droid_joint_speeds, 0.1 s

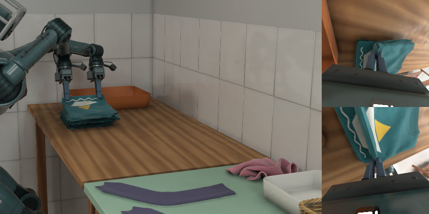R joints 129 -14 -116 85 -47 85 -98, 346 66 100, -1 -34 -94, -3 -94 34, 7. L joints 110 31 -106 90 -60 69 52, 491 65 101, -1 -34 -94, -2 -94 34, 7. Torso joints 252. Base. Camera -80 -2265 562, 34 92 -21, 94 -35 1

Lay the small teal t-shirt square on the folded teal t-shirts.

[-0.05, -0.08, 0.00, -0.08, -0.01, -0.01, 0.01, 0.94, -0.04, 0.06, 0.00, 0.00, 0.01, -0.01, -0.06, 0.94, 0.000, 0.000, 0.000, 0.00]
